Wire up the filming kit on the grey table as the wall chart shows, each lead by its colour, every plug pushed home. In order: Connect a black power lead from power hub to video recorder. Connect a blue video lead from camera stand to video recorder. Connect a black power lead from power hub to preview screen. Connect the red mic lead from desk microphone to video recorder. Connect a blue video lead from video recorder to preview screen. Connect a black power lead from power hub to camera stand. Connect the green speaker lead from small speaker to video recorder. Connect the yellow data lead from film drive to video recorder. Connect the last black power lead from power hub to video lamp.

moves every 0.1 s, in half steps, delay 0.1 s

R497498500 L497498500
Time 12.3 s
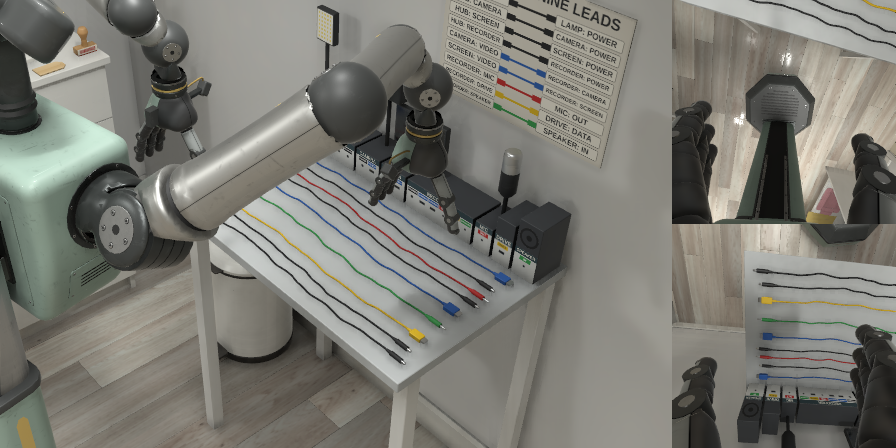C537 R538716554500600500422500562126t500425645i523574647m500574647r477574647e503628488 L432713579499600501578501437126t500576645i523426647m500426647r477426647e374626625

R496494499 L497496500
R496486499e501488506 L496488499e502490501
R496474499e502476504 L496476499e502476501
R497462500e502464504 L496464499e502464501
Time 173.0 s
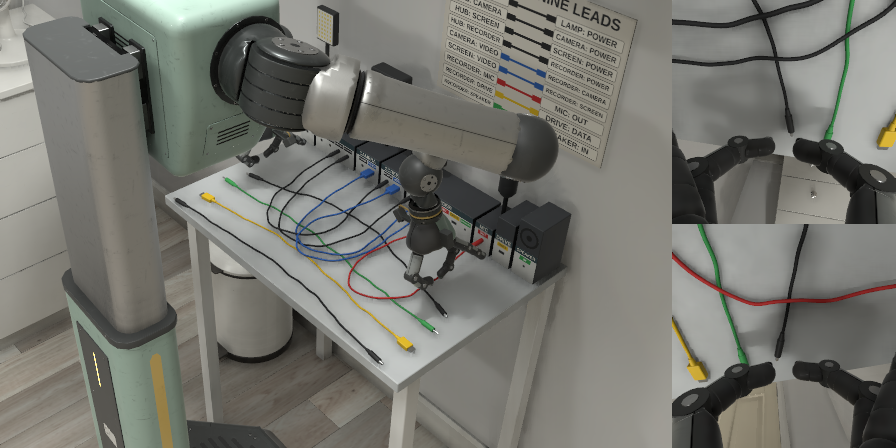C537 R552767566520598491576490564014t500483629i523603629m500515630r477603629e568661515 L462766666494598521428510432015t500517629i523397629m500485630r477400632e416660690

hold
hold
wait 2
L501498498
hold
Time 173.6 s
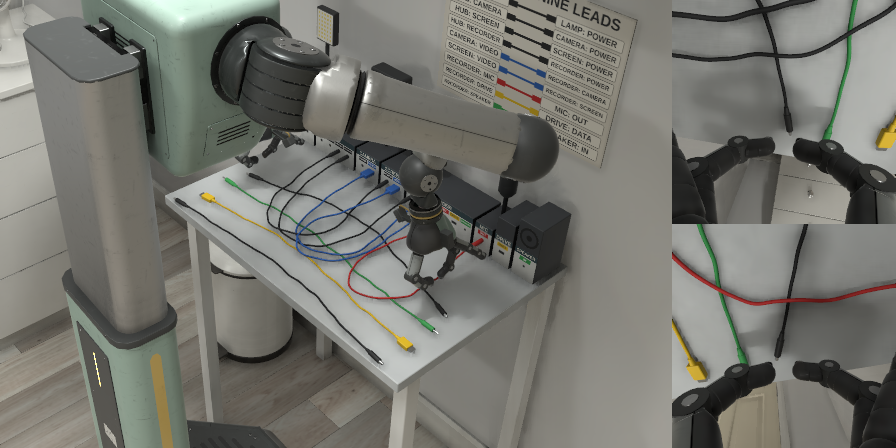C537 R552767566520598491576490564014t500483629i523603629m500515630r477603629e568661515 L463766666494598521428510432015t500517629i523397629m500485630r477400632e416660690

hold
L500500500
hold
R500508500500508500500 L497508501500494500500
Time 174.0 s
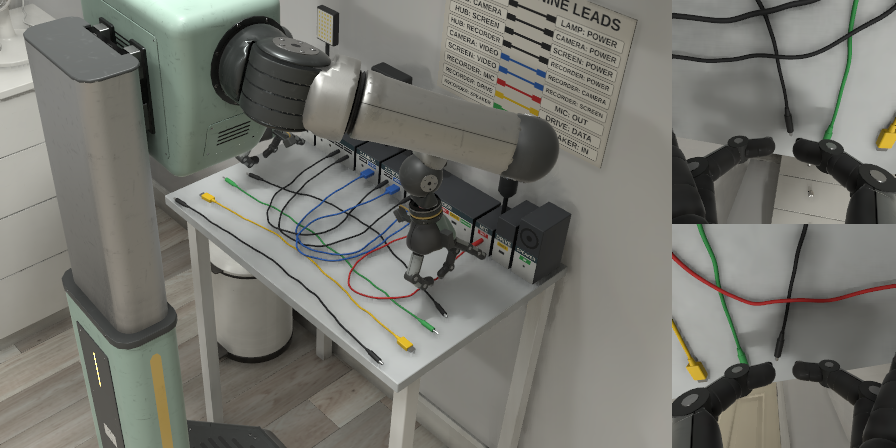C537 R552767566520598491576490564014t500483629i523603629m500515630r477603629e568661515 L463766666494598521428511432015t500517629i523397629m500485630r477400632e417660690

R504526500500520500500 L498524504500484500500
R507540499501528498500 L500540504500476500500
R506546501501532498500 L500550504500470500500
R504548500502528501500e491524516 L498550504500474500500
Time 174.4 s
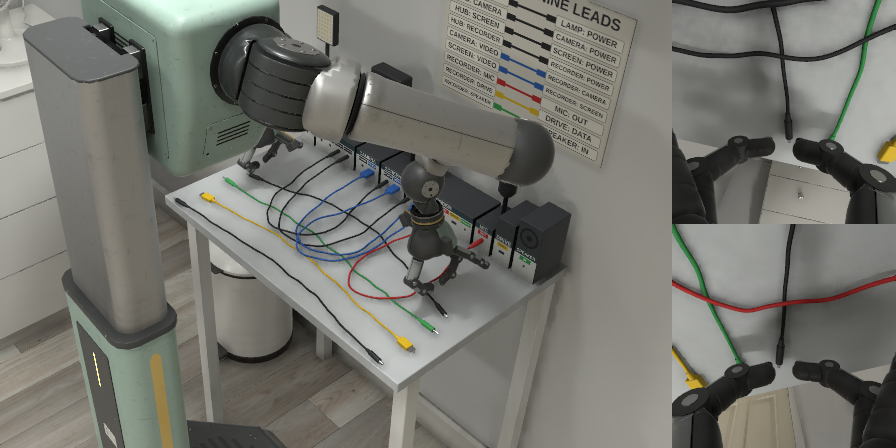C537 R553773565519598488585490551014t500483629i523603629m500515630r477603629e566666518 L463773667491598520438510422015t500517629i523397629m500485630r477400632e419665689

R503548499502516501500 L499546502
R500534500 L498532499501498498500
R496516498 L499514497
R499502497 L498502499
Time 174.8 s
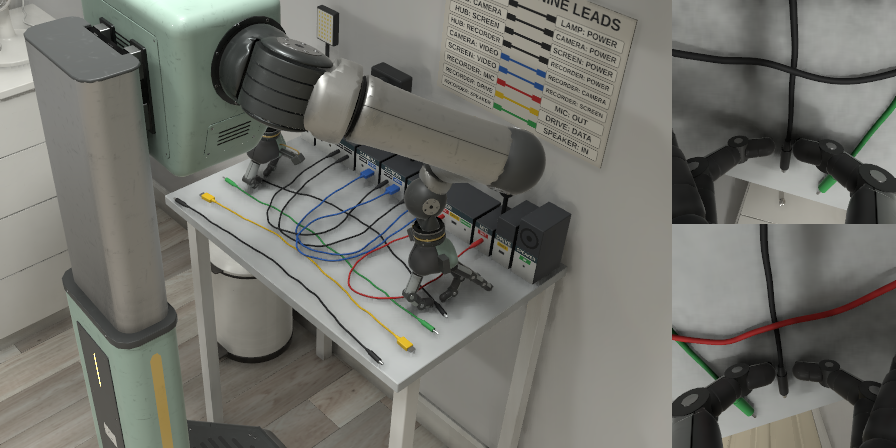C537 R554782566517598487590490542013t500484628i523603629m500515630r477603629e565669519 L463781667490598519445510417014t500516628i523397629m500485630r477400632e420669687

hold
Rt500498502 Lt500501502
R501500498
R502498496 Lt500502502
R502498494t500497502
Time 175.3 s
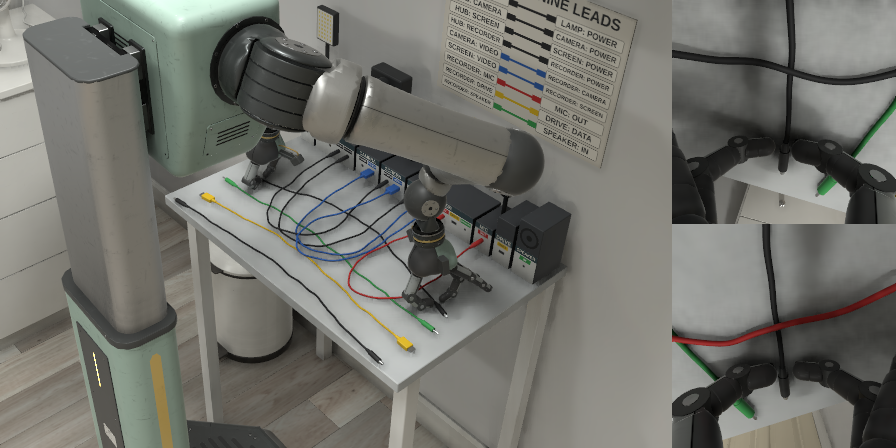C537 R554782566517598487590490542013t500484628i523603629m500515630r477603629e565669519 L463782667490598519445510417013t500516628i523397629m500485630r477400632e419669687

R502502496t500497502 Lt500502503
Rt500497502 Lt500502503
R499502497t500497503
Rt500500502m500499500 Lt500500502m500501500r500497497
Rt500504501m500495500 Lt500496501m500505500
hold
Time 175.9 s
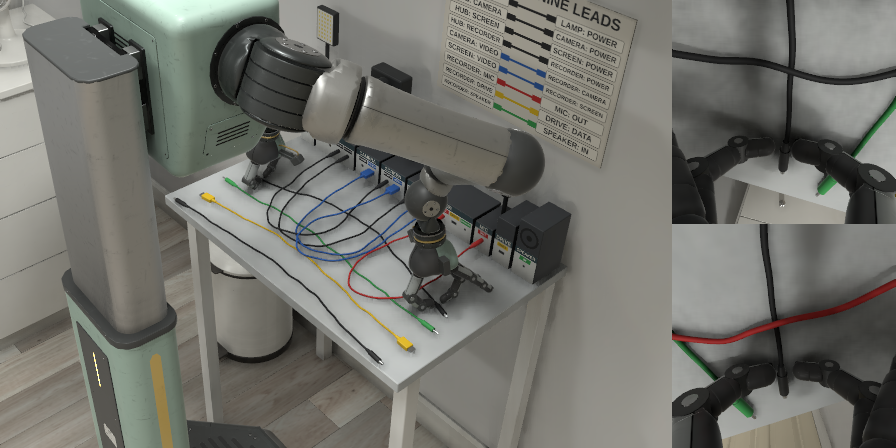C537 R554782565517598487590490542013t500484628i523603629m500514630r477603629e565669519 L463781667490598519445510417013t500516628i523397629m500485630r477401632e419669687

Rm500495500 Lm500505500
Rt500503501m500495500 Lt500497501m500505500
Rm500495500 Lm500505500
Rt500498501m500499500 Lt500498501m500505500
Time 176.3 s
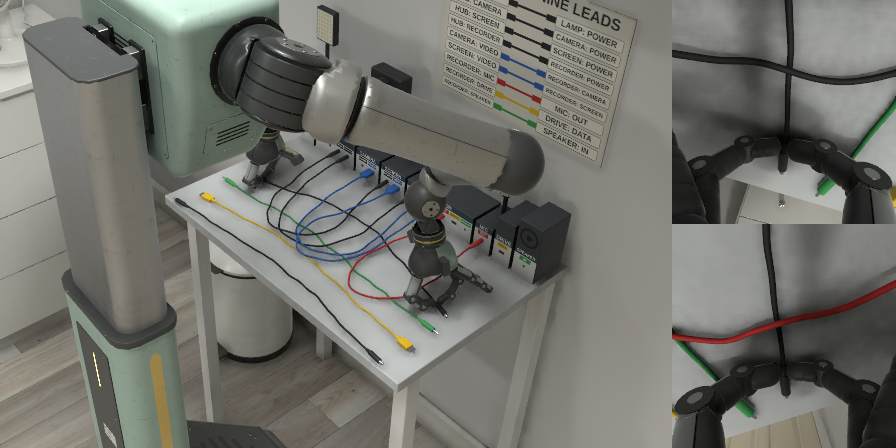C537 R554782565517598487590490542003t500488628i523603629m500509631r477603629e565669519 L463782667490598519445510417003t500511628i523397629m500491631r477401632e419669687

Rt500502498i500499501m500494495r500497502 Lt500499499i500501501m500506496r500498498
Rt500506496i500496504m500487491r500494505 Lt500493495i500504503m500514490r500501500
Rt500510494i500492506m500483488r500494505 Lt500488493i500507506m500520486r500504503
Ri500492506r500494505 Lt500488493i500507506r500505504
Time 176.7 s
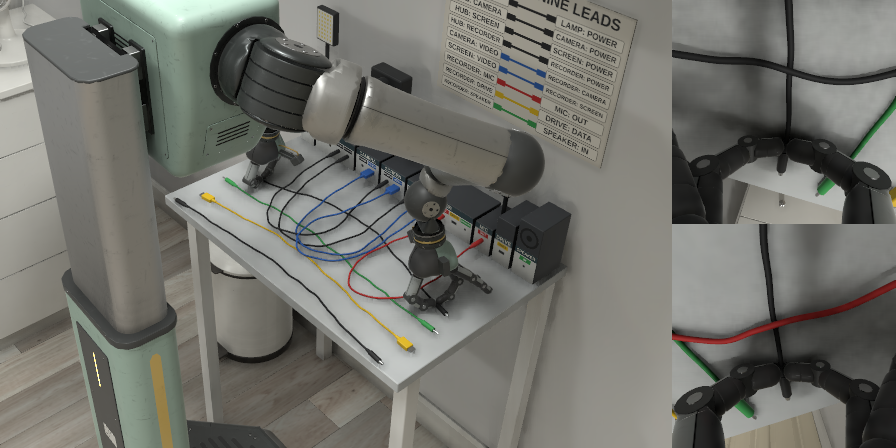C537 R554782565517598487590490542001t500488627i523601631m500507629r477599632e565669519 L463782667490598519445510417000t500511628i523400631m500493630r477403634e419669687

R498494499t500511495i500494505m500483489r500494505 L500494500i500506505r500504503
R498486499i500493504r500493505 L500486500i500506505r500503502e506490502
R500476500t500508497i500493504m500487492r500493504 L498476499t500490494i500506505m500517488e505484504
R501468498t500504498i500493504m500491495r500493504 L499468497t500493497i500505504m500512493r500501501
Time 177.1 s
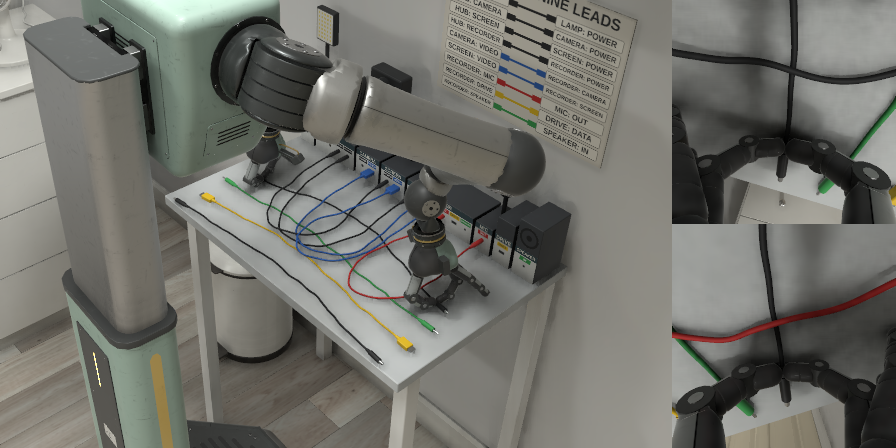C537 R554780565517598487590490542000t500489628i523591638m500507630r477592638e565668518 L463780668490598519445510417000t500510628i523407637m500493631r477411640e419667688

R499462497t500505498i500493504r500493504 L498462499t500495498m500509495
R499460497i500493504r500493504 L498460499
R498472499i500493504r500493504 L498474499m500510494
Ri500493503r500493503 Li500501500
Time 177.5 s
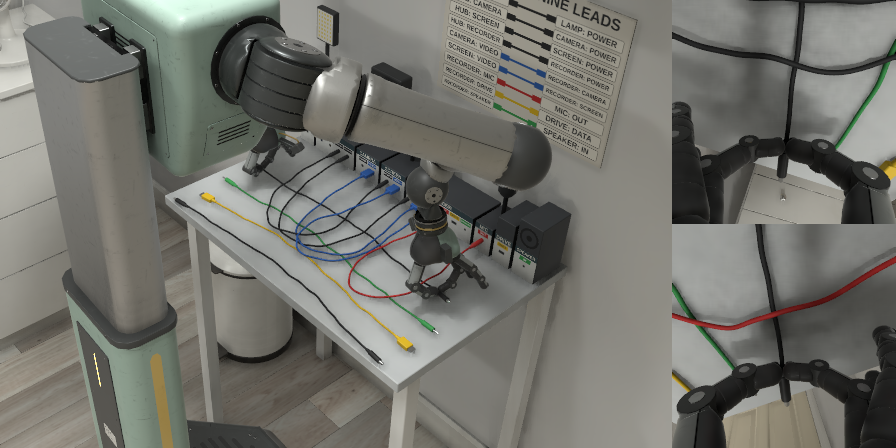C537 R554773565517598487590489542000t500489628i523583642m500507630r477584642e567664517 L463772668490598519445511417000t500510629i523411640m500493631r477411640e418663689

L501498498
Lt500494497i500502501
Li500505502
hold
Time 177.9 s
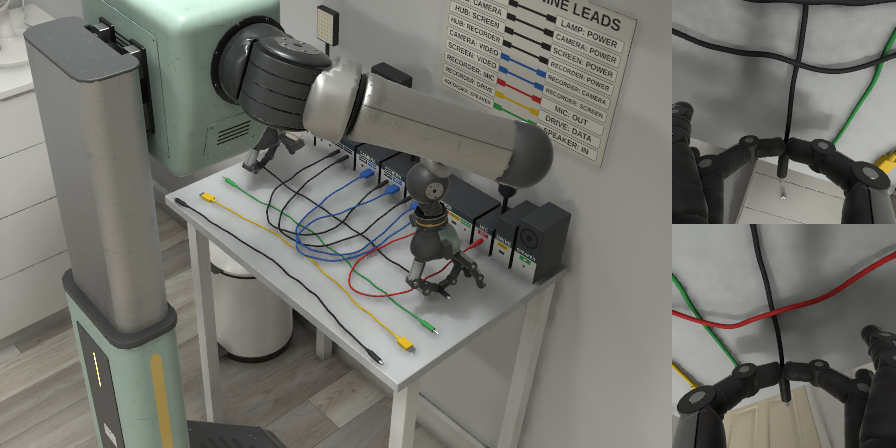C537 R554772565517598487590490542000t500489628i523577645m500507630r477578645e567664517 L463772668490598519445510417000t500510629i523413641m500493631r477411640e418663689

R499498497 Li500505503
R499500497 Li500505503
R499500497 L498498499
Li500502501
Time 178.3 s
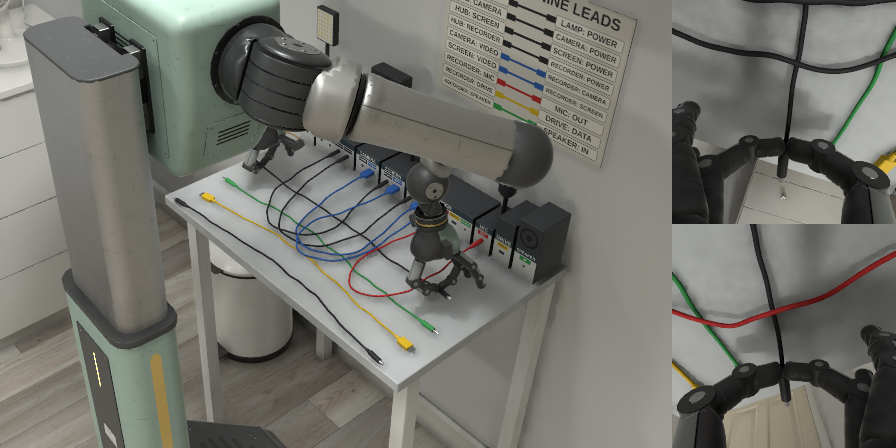C537 R554772565517598487590490542000t500489628i523577645m500507630r477578645e567664517 L463772668490598519445510417000t500510629i523419644m500493631r477411640e418663689

hold
hold
R484488487500498500500 L488490488500502500500
R468478473500492500500 L474480474500508500500
R451470457502474501500e504484471 L459472458498522499500
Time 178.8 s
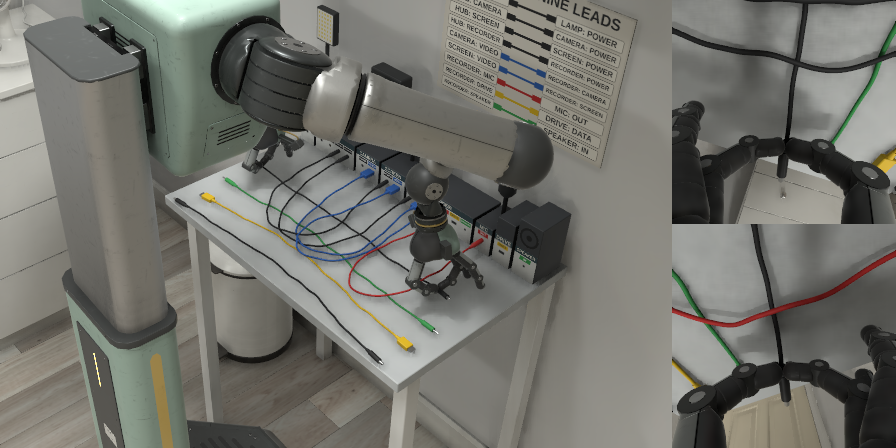C537 R552771563517598487590490543000t500489628i523577645m500507630r477578645e567664515 L462771666490598519443510418000t500510629i523420645m500493631r477411640e417663689

R435466448503456503500 L449466445497536497500
R426462444503448503500 L444462439497546497500
R426460444503446503500m500490494 L443460436496548498500t500494496i500501500m500511493
R436452453503448503500 L454452445496546498500t500492496m500513492
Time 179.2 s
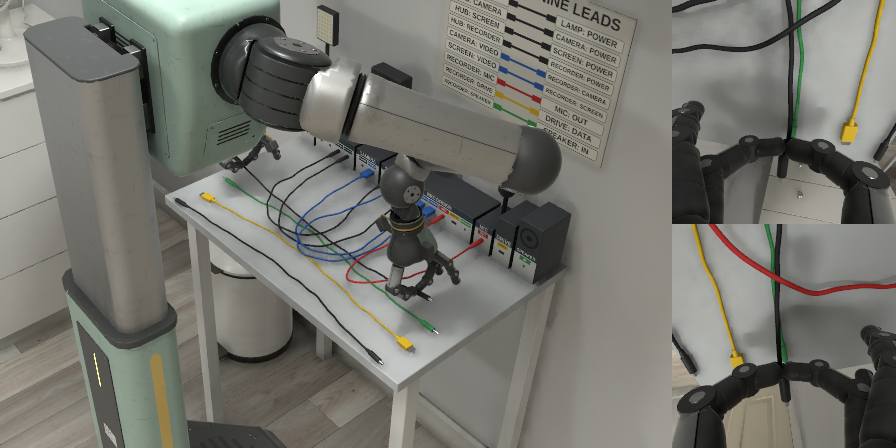C537 R538763553518598495571490570000t500489628i523577645m500507630r477578645e567660504 L451763654498598519423510437000t500510629i523420645m500493631r477411640e407661690

R448446469503450503500t500506496m500489493 L470446459494546498500t500491494m500515490e475464507
R473456508501448503500t500508496m500487492e507470503 L512452483491548496500t500490494i500501500m500516489e479454508
R490468548501446503500t500509495m500485491e515460541 L553464503488554497500t500489493m500518487
R492476569499446502500t500510494m500483489e515470561 L574484515486556498500t500488492m500520486
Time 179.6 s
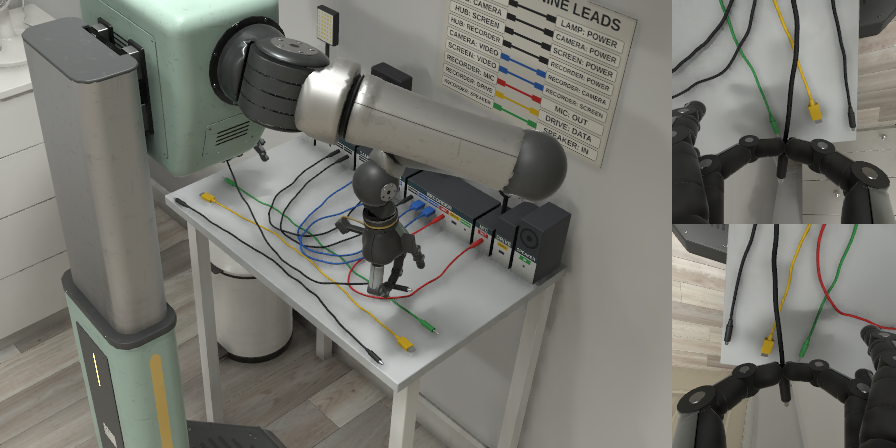C537 R529753550517598505538489592000t500490628i523577645m500507631r477578645e568654504 L449753648506599514405510469000t500510629i523422645m500493631r477411640e402653692

R487476571499446502500t500511493m500481487e508484558 L583498519486556498500
R483482569501446503500t500512492m500480486e505490550 L584506517484558497500e513504499
R483488569501446503500 L585508515485558495500t500488492e527508499
R487496571501446503500 L583514514485558495500e541506500
